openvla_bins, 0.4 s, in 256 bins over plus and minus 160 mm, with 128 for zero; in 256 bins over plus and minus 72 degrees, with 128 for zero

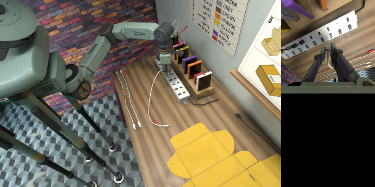R 146 -116 956, 18 63 75, -14 77 -62, 14. Base. Camera 798, -20 -63 -75

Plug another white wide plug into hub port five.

143 109 136 142 165 177 11 128 128 128
